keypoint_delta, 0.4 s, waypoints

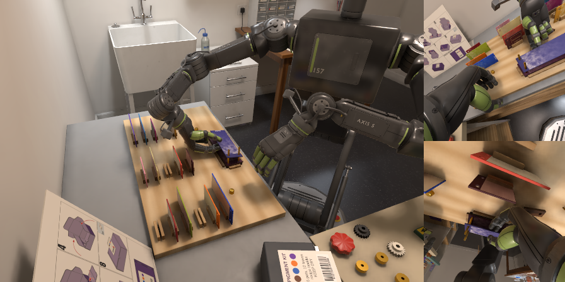R 19 547 741, 98 20 6, -20 97 10, 13, tips 15 33 124, 24 61 125, 6 62 126, -10 41 65, -22 39 59. L 162 529 615, -6 99 13, 91 0 41, 35, tips 15 -22 125, 21 -71 125, 4 -72 126, -12 -73 122, -27 -75 109. Base. Camera 618, 0 59 81, 100 0 0

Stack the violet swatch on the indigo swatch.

R478460521492551497474555492t500499500m500500500r500500501l500500499 L500500500504500502496500498t500500500i500500500m500500500r500500500l500500500 B500500500
